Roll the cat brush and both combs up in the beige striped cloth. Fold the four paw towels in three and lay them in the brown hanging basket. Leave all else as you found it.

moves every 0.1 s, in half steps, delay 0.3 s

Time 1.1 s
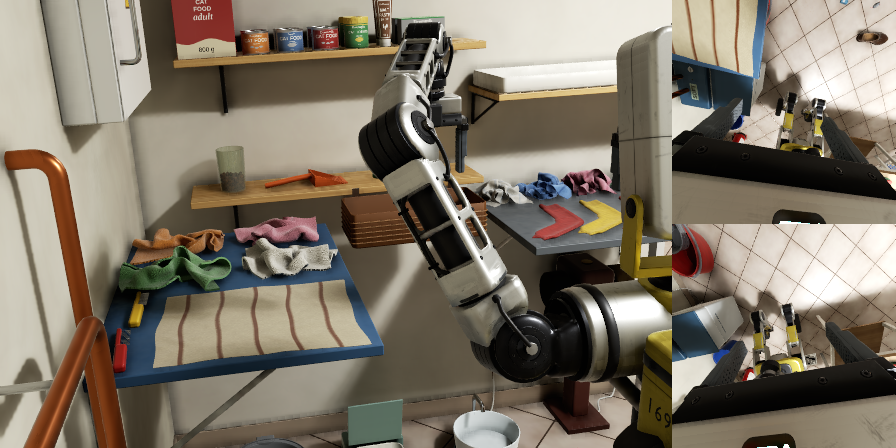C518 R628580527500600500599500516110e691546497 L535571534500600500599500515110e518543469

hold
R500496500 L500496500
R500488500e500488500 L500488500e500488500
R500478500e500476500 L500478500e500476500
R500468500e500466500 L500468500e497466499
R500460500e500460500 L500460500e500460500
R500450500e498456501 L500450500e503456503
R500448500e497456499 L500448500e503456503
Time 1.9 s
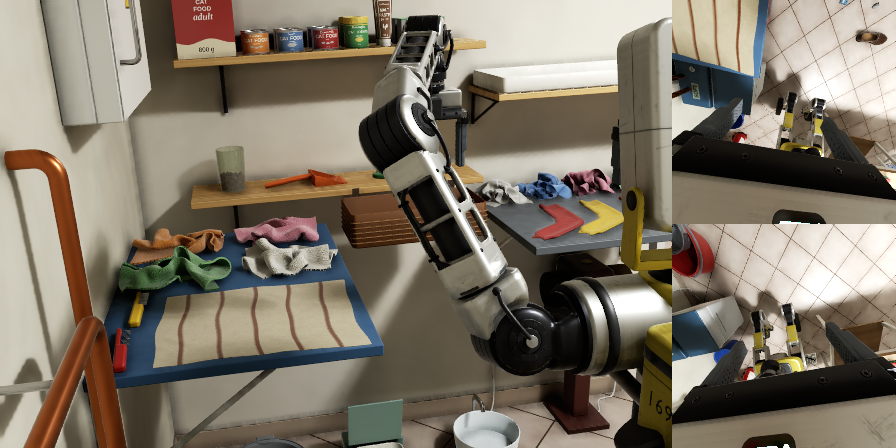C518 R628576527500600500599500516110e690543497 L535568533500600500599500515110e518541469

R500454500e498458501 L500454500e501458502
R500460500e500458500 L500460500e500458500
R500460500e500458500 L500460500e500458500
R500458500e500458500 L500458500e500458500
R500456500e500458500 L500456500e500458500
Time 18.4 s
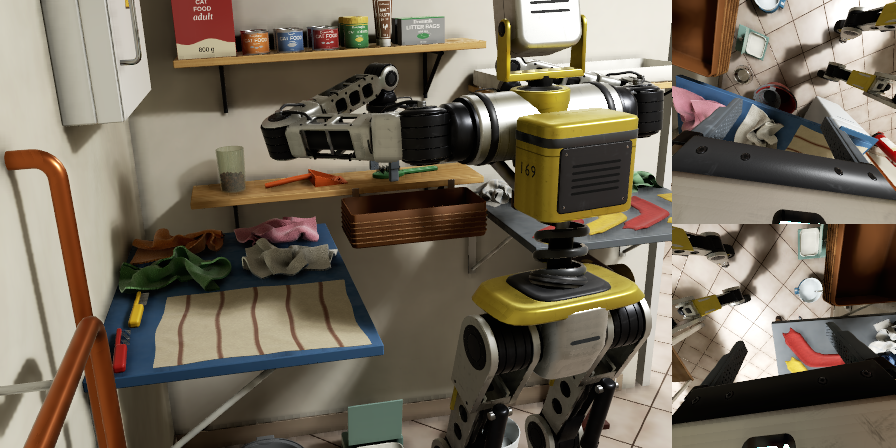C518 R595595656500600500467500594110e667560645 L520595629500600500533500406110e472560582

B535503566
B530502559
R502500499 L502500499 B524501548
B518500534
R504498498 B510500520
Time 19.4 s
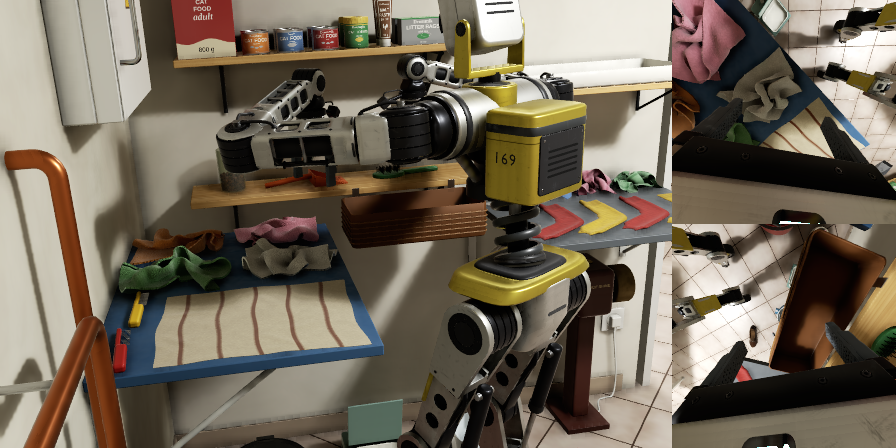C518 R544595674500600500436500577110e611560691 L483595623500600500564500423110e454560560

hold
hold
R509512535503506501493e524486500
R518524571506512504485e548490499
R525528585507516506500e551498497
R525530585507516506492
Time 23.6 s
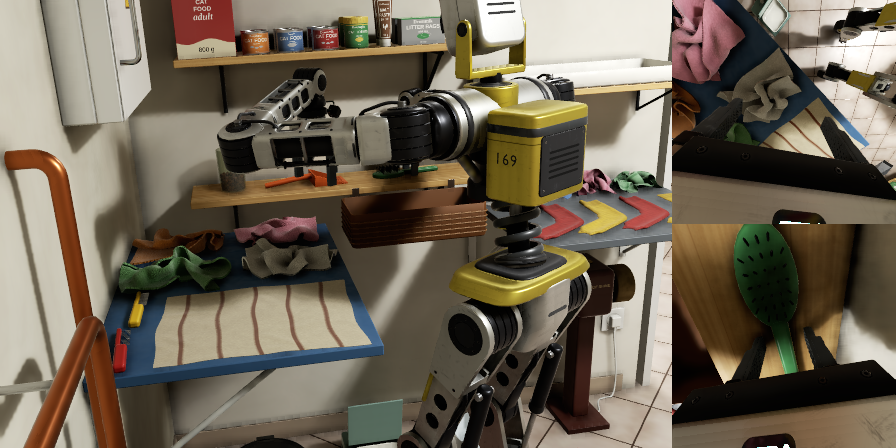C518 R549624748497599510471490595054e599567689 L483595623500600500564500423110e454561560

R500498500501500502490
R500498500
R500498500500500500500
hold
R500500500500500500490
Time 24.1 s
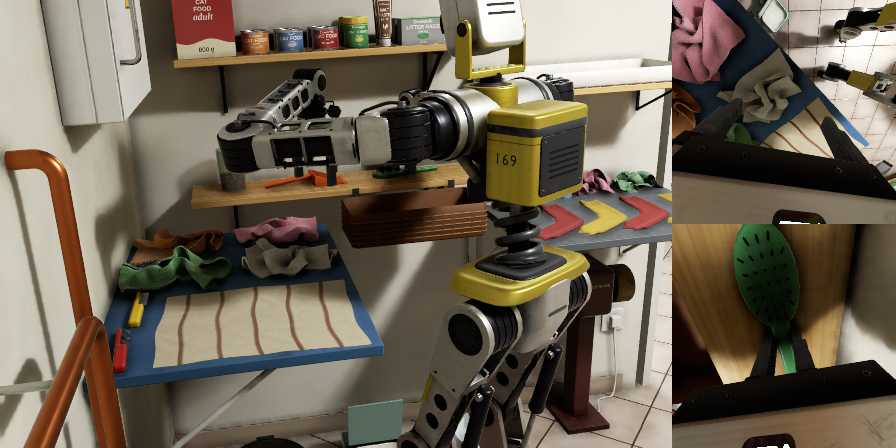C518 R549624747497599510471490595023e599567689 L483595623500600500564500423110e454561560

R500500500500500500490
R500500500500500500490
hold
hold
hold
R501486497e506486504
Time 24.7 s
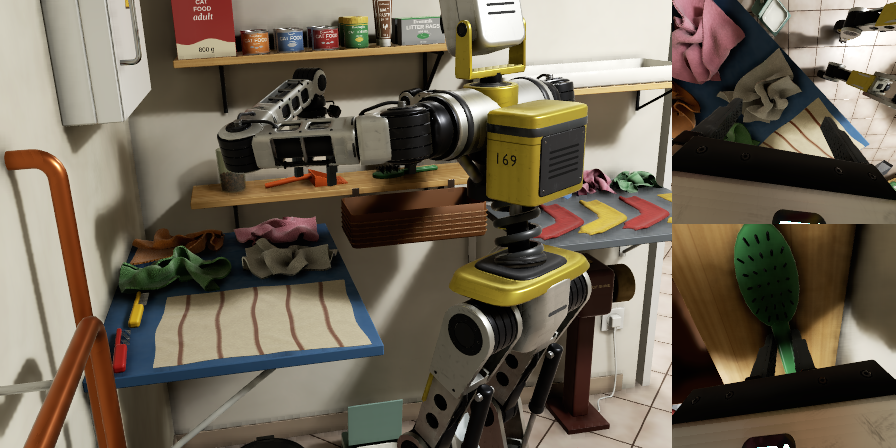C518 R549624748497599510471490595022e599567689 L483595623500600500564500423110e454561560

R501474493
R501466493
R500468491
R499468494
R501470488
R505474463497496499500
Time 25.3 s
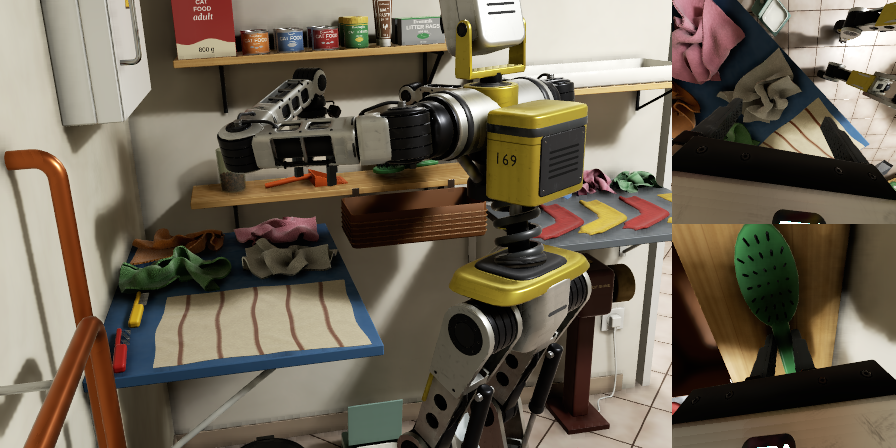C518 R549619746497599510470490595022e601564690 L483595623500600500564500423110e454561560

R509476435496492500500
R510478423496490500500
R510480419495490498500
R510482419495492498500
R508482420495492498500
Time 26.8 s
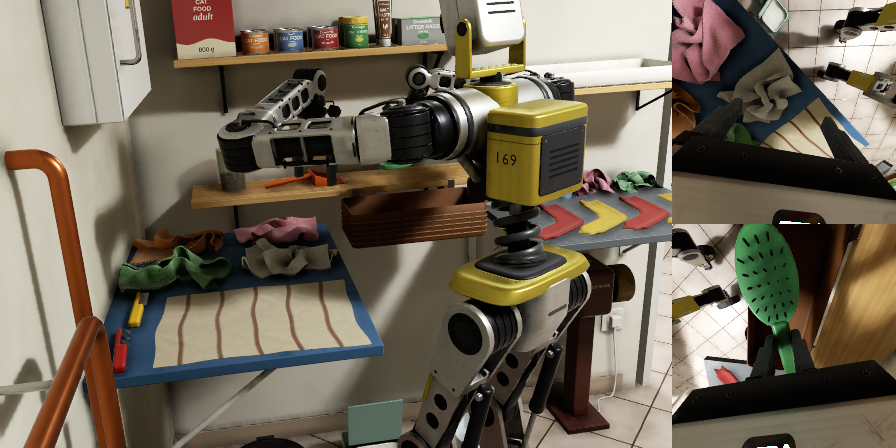C518 R548603694499600502445498584022e620561690 L483595623500600500564500423110e454560560

R493492455
hold
hold
hold
hold
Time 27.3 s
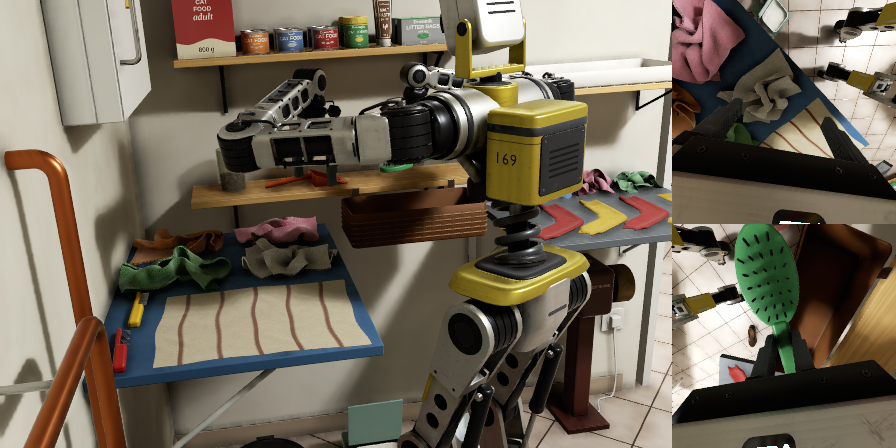C518 R546600678500600500437500578022e615561691 L483595623500600500564500423110e454560560

B500500505
B500500513
B500500523
R499498498500498500500 L499500498 B500500532
B500500541
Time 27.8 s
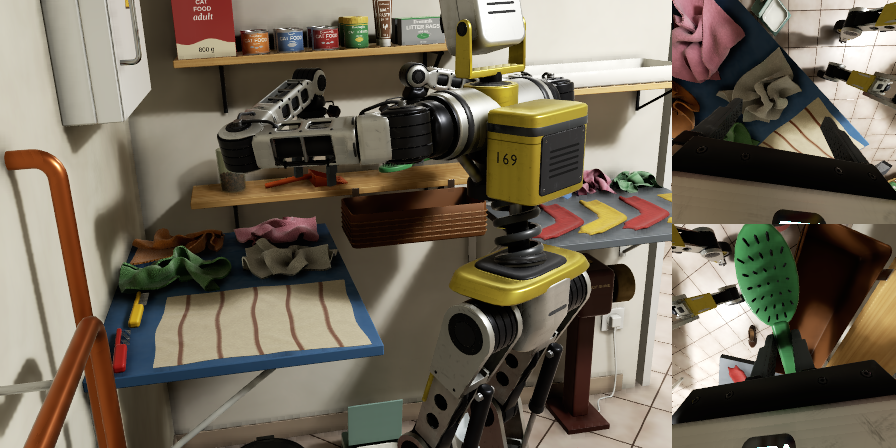C518 R545600678500600500436500577022e614561691 L483595622500600500564500423110e454560559

R497498499 B500500549
B500500556
L499500498 B500500563
B500500569
B500500574
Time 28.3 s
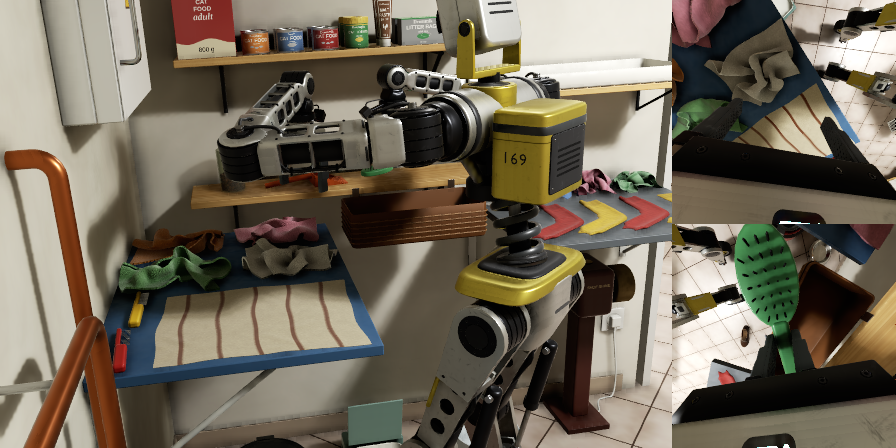C518 R529600672500600500425500566022e598561695 L476595607500600500575500434110e456560543

R499500498 B500500577
B500500579
B500500581
B500500582
B500500581
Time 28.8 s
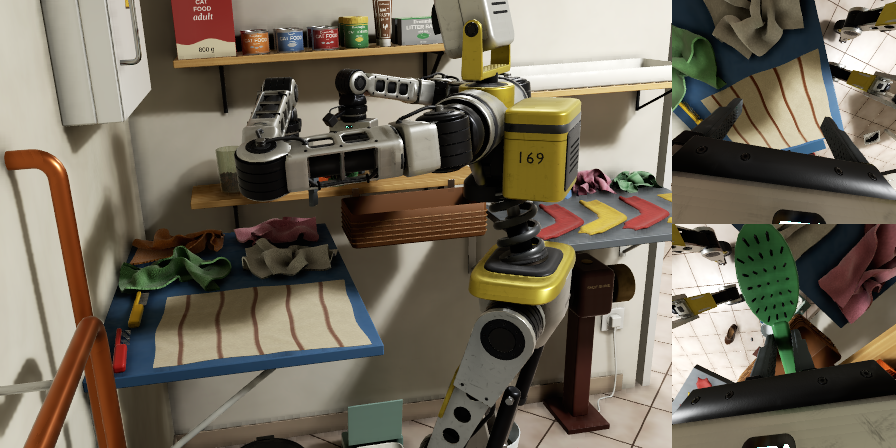C518 R501600652500600500409500541022e558561695 L470595575500600500591500459110e472560506

B500500579
B500500576
B500500571
B500500566
B500500560
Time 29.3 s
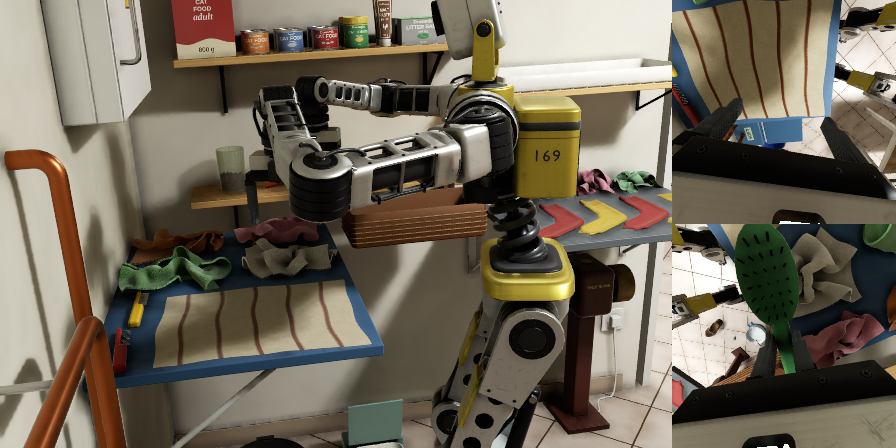C518 R482600629500600500401500515022e528561686 L473595546500600500599500485110e491560482

B500500554
R501500502 B500500546
B500500537
B500500528
L499500503 B500500519
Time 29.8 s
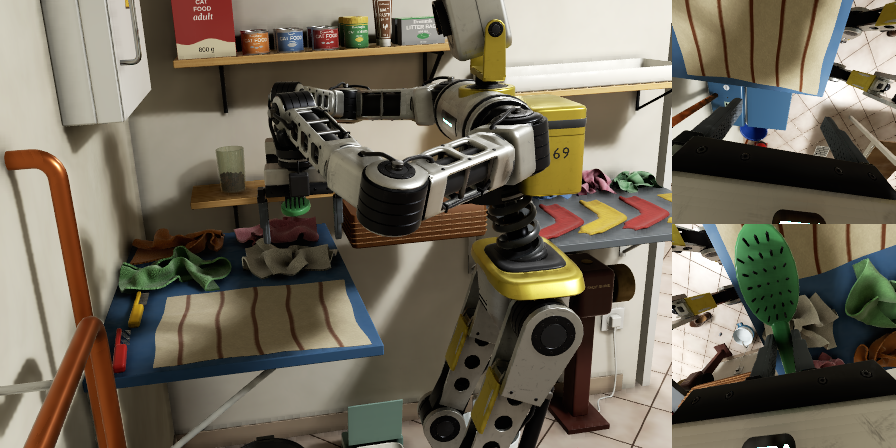C518 R472600605500600500400500492022e502561671 L482595523500600500600500508110e515560464

B500500510
R501500502
B501500500
B502500499
B503500500
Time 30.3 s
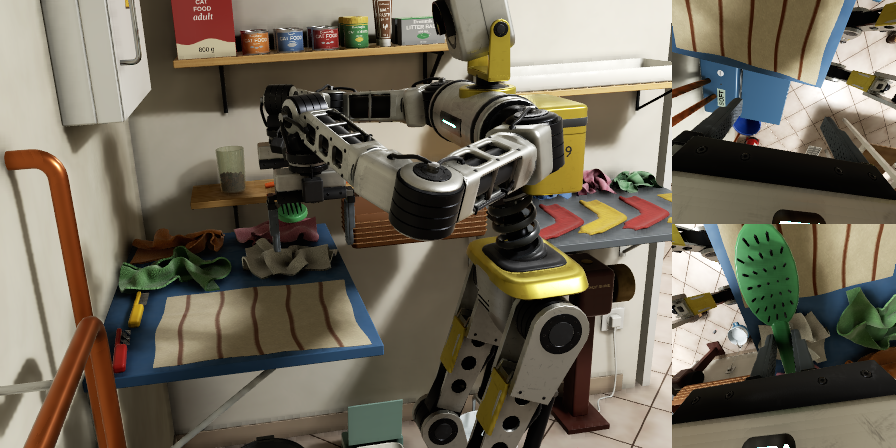C518 R469600597500600500401500484022e493561663 L486595515500600500599500516110e525560458

B504500500
B505500500
B506500500
B506500501
B507500500
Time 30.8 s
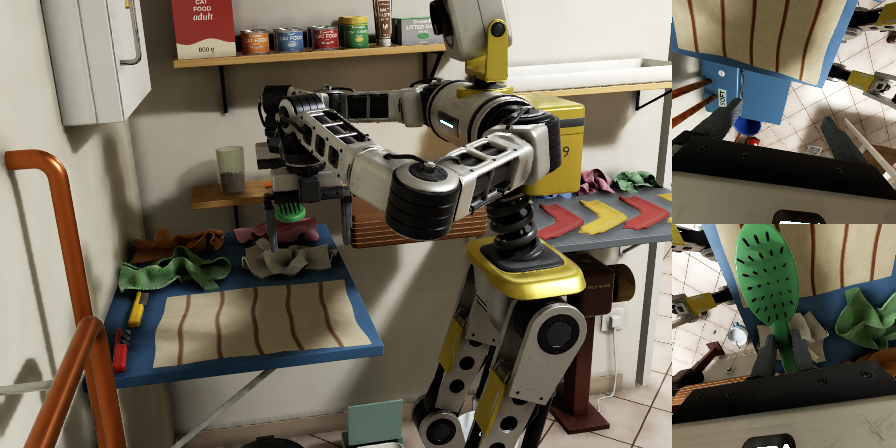C518 R468600597500600500401500484022e492561663 L484595515500600500599500516110e524560458

R500498500 L500500500 B508500500
B509500500
B509500500
B509500500
B510500500
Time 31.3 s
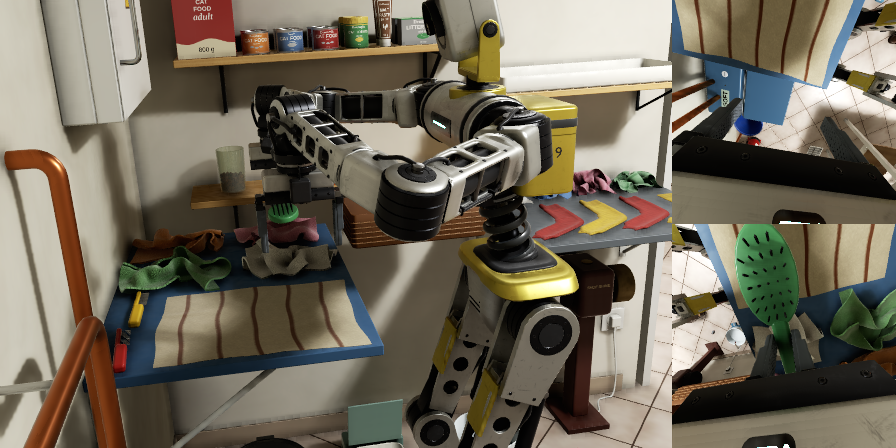C518 R464600597500600500401500484022e488561663 L480595515500600500599500516110e520560458

B511500500
B511500500
B510500500
B510500500
B511500500
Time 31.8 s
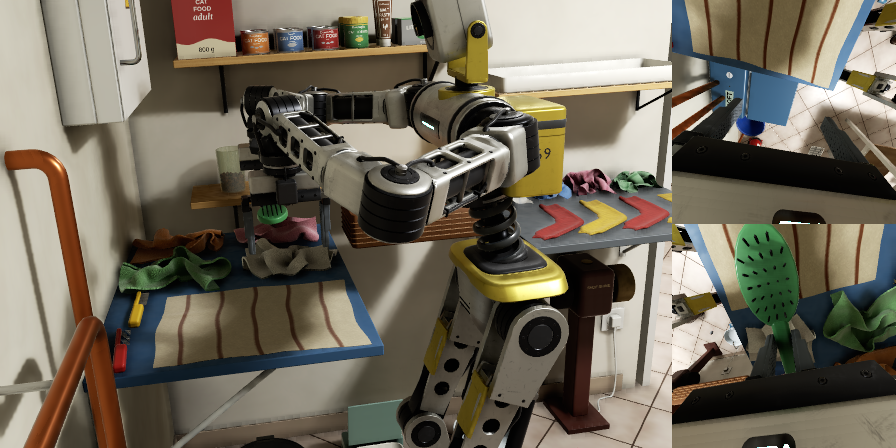C518 R459600596500600500401500484022e483561662 L475595514500600500599500516110e515560457

B511500500
B511500500
B510500501
B510500501
B509500500
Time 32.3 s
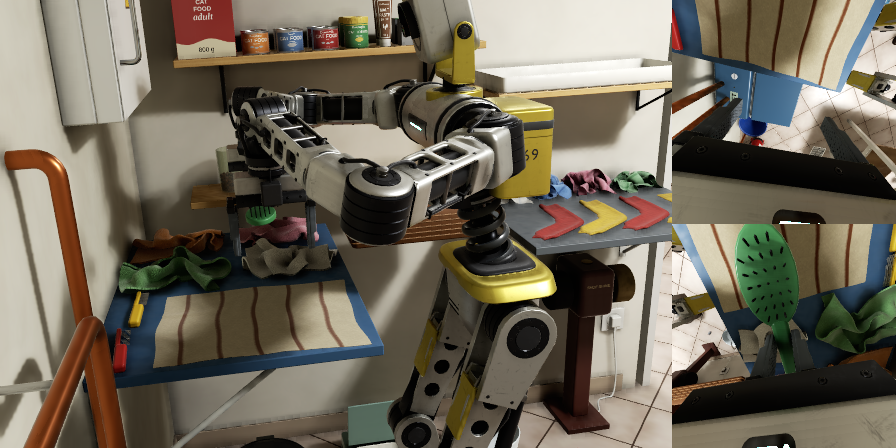C518 R453600595500600500401500484022e477561661 L469595513500600500599500516110e509560456

B509500500
B508500500
B507500500
B506500500
B506500500
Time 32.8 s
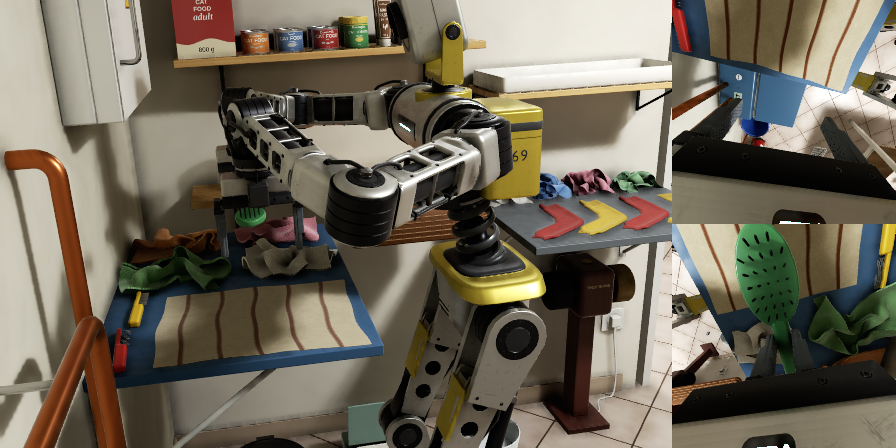C518 R448600594500600500401500484022e472561660 L464595512500600500599500516110e504560455

B505500500
B504500500
B503500500
B503500500
hold
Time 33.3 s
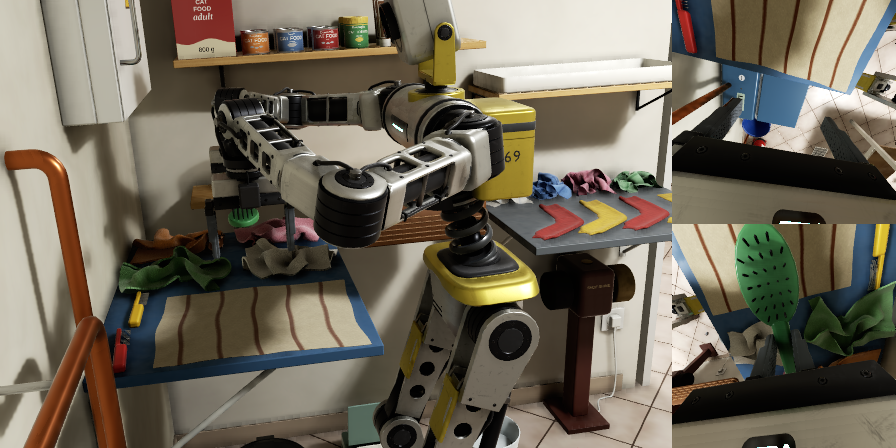C518 R445600593500600500401500484022e469561659 L461595511500600500599500516110e501560454

hold
hold
hold
hold
hold
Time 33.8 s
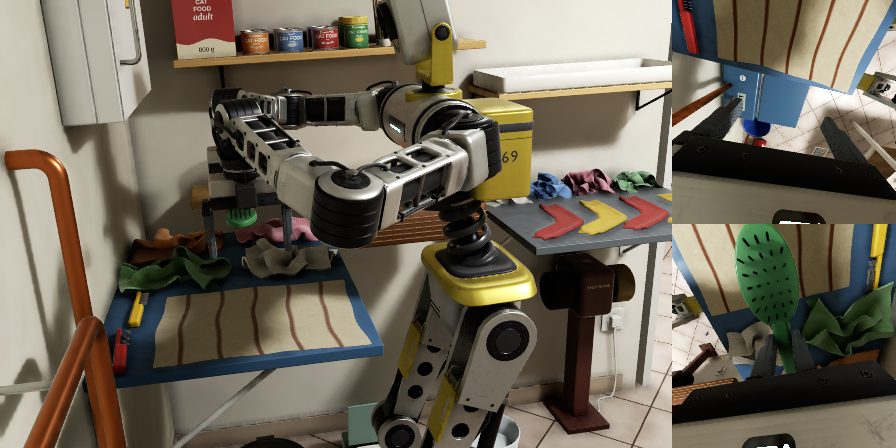C518 R444600593500600500401500484022e468561659 L460595511500600500599500516110e500560454

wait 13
B500500492
B500500476
L499500503 B500500458
R500500504 B500500446
B500500441
B500500444
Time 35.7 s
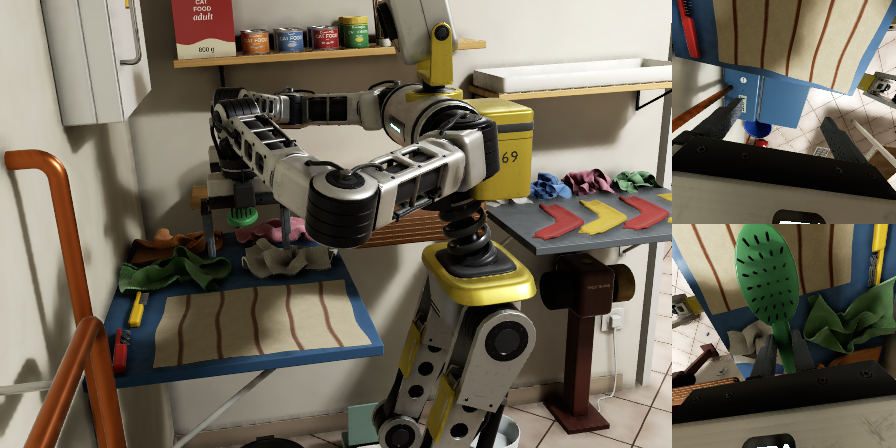C518 R445600596500600500401500487022e470561662 L459595514500600500599500513110e497560456

B500500455
B500500472
hold
R500500496 L501500497
hold
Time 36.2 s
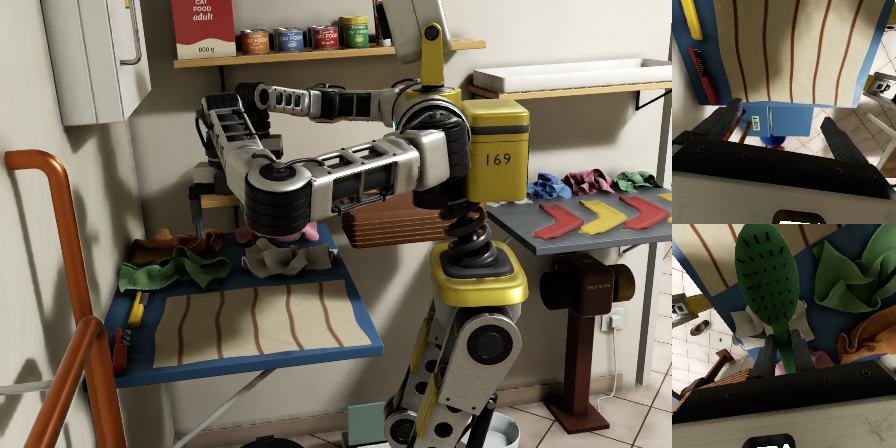C518 R453600617500600500400500507022e491561676 L450595534500600500600500493110e476560469

hold
L500500500
hold
R500498500
hold
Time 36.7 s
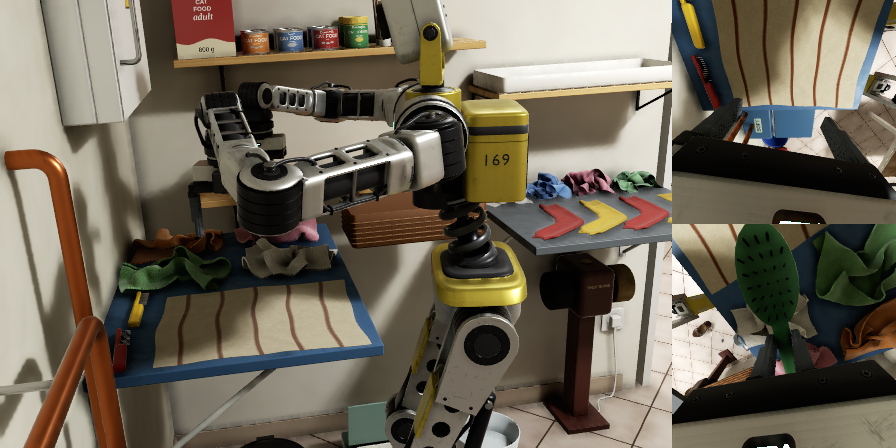C518 R454600618500600500400500508022e493561677 L449595535500600500600500492110e474560470

hold
L472518491501494502492e504490494
L443534479500488504483e504492494
L429540472501486506500e503502497
L431540473501486506492
L432540475501486506500
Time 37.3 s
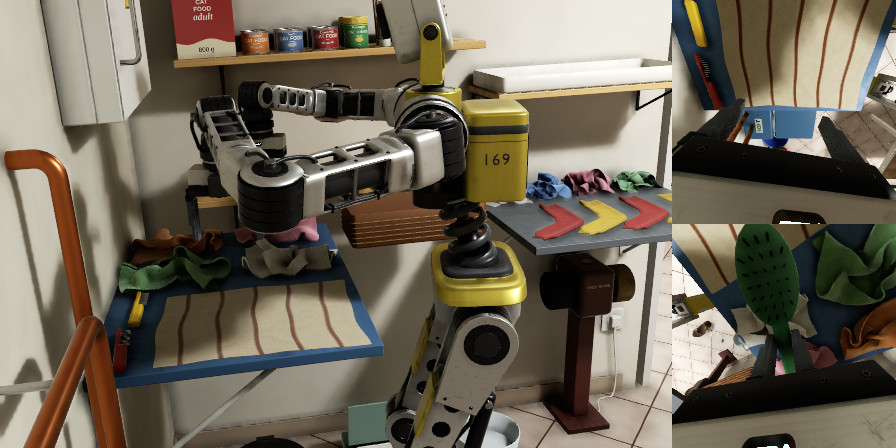C518 R454600619500600500400500508022e493561677 L445598534499600500600501495093e474560470

L432542475501486506492
L432540475500486504500
L432540475500486504491
L430540476499486507500
L432540475499486507492
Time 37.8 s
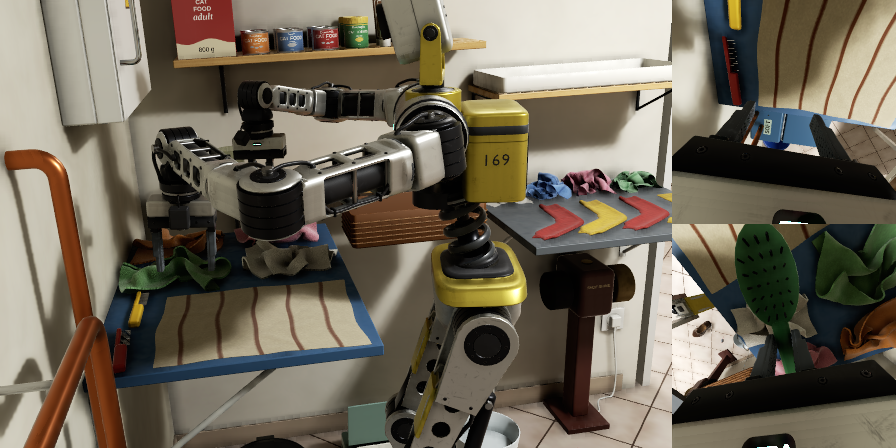C518 R454600619500600500400500508022e493561677 L427609527494600500600506508077e474562470

L432540475501486506500
L438538477501486506500
L461522486
L485506496
hold
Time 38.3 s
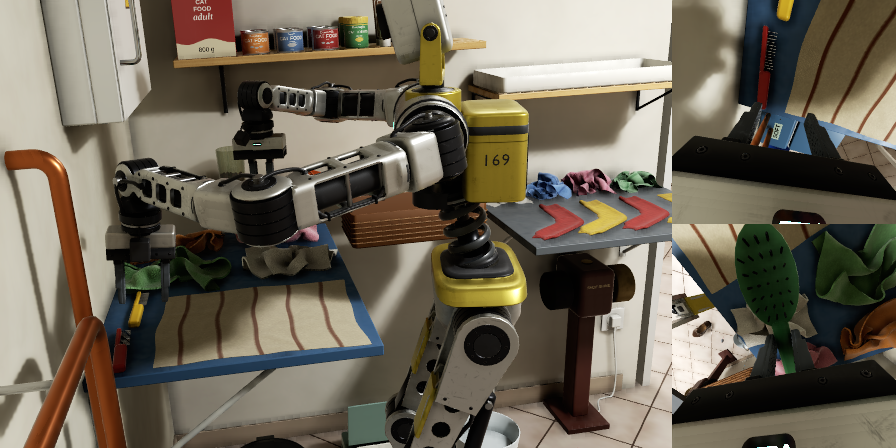C518 R454600619500600500400500508022e493561677 L407621520489599498597511522060e471567477

hold
L488524503501500502497
L476550506500498500496
L472562506
L474558505
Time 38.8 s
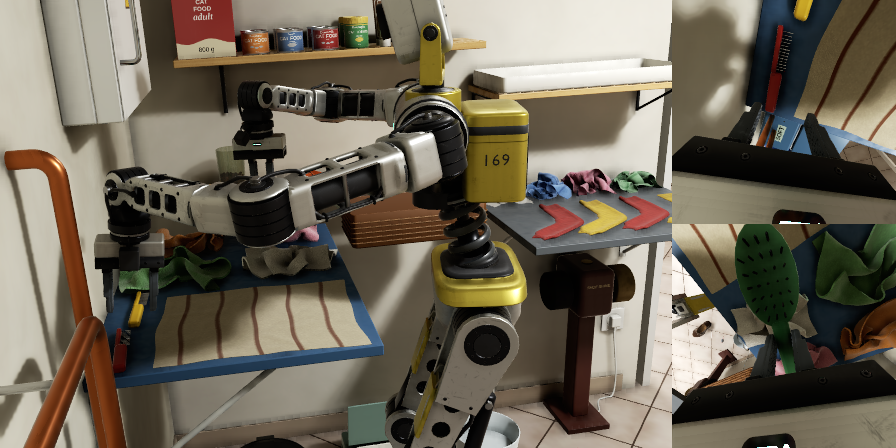C518 R454600619500600500400500508022e493561677 L404622519488599498597512523060e470568478

L484546503
L495532502e500504509
L500526500e503502501
L500524500e503510503
L500520500
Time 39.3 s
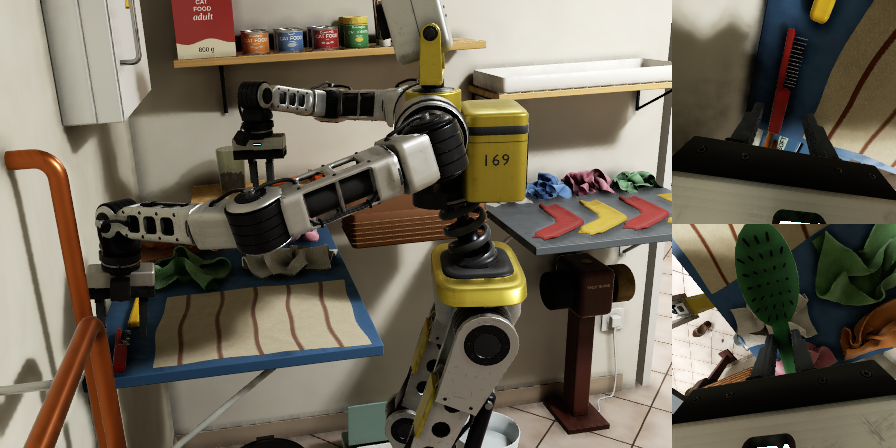C518 R454600619500600500400500508022e493561677 L398636520489599498596511524056e468573486

L500510500
L500506500
L500508500
hold
hold
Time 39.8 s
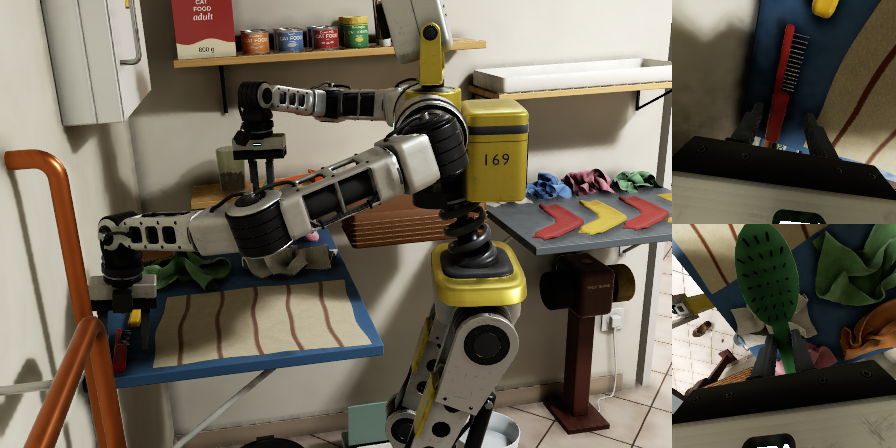C518 R454600619500600500400500508022e493561677 L399641520488599498596512524056e468575487

hold
L500502500500500500492
L497504499500500500484
L497506499
L498504501
hold
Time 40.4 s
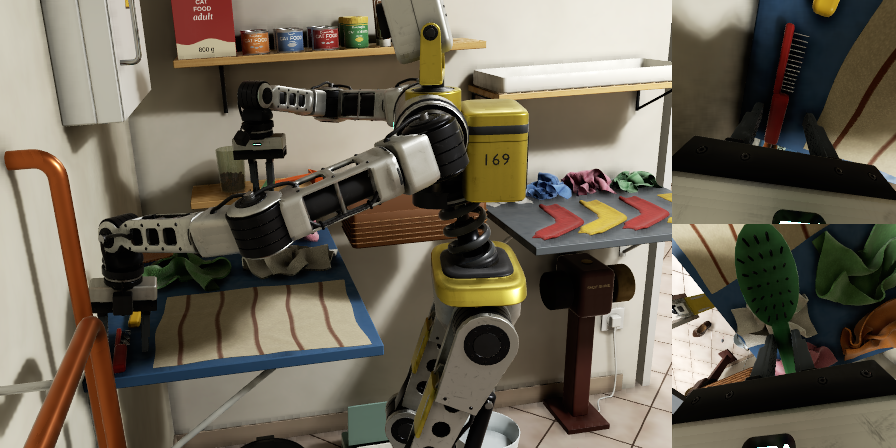C518 R454600619500600500400500508022e493561677 L398642520488599498596512524049e468576488

hold
L500500500501500502490
hold
L500502500500500500500
L500500500
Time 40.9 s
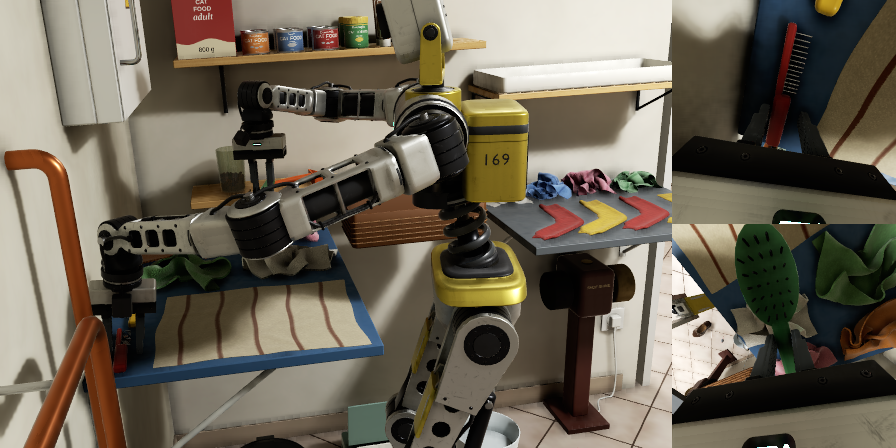C518 R454600619500600500400500508022e493561677 L398643520488599498596512524040e468576489

L500500500500500500490
hold
hold
hold
L500500500500500500490
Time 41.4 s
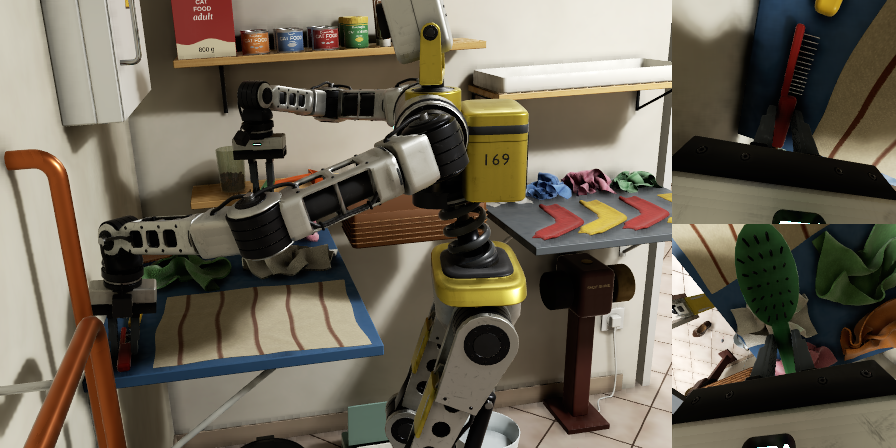C518 R454600619500600500400500508022e493561677 L398643520488599498596512524022e468576488

L500500500500500500490
L500500500500500500490
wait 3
L507486501
L512470501
L513462501
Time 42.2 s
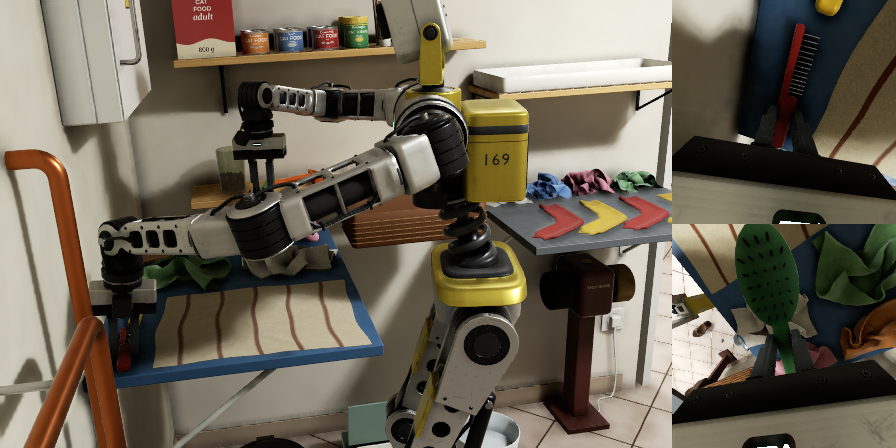C518 R454600619500600500400500508022e493561677 L398643520488599498596512524021e468576488

L518466505499502498500
L539474524500504496500
L561484545502506490500
L572488554501506488500
L572488554501506488500e500496496
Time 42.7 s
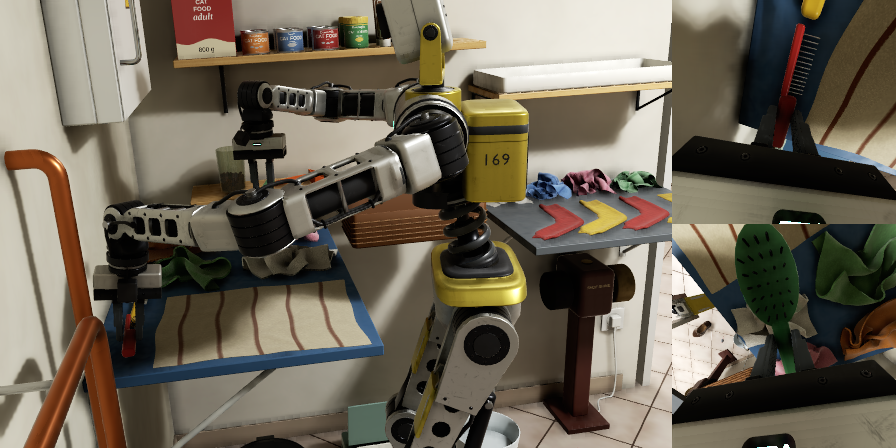C518 R454600619500600500400500508022e493561677 L402635521488599498597512523021e469573484

L572488554501508488500e499494498
L572490554501508488500
L566500550
L557510545
L552514543
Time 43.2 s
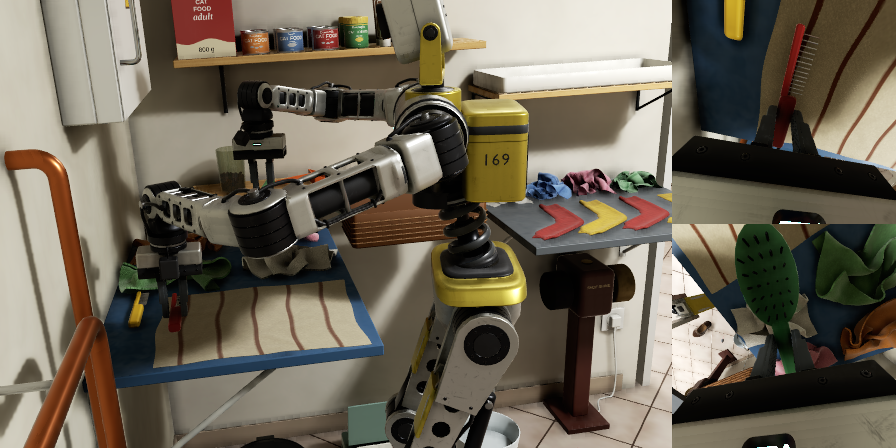C518 R454600619500600500400500508022e493561677 L421632536498600500599502517021e470573481

L550514544
L550514544
L546514539499500498500
L530518524
L510522509
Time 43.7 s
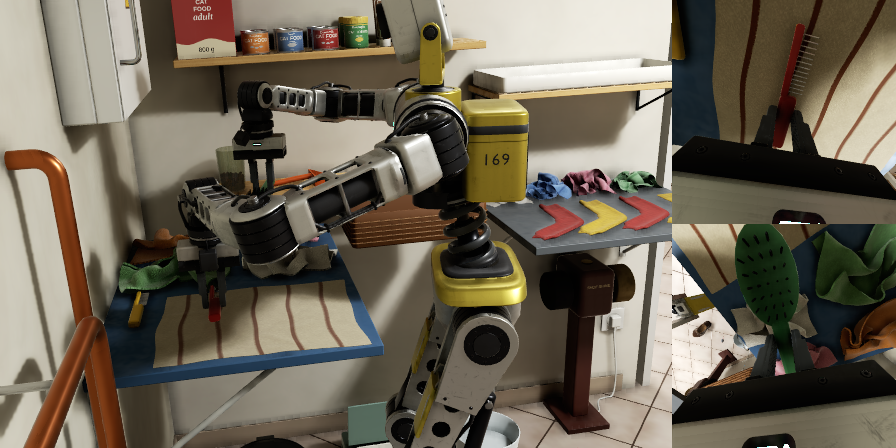C518 R454600619500600500400500508022e493561677 L436635548500600500599500516021e470576483

L500522500
L499522498
L500516500
L500508500
L500504500
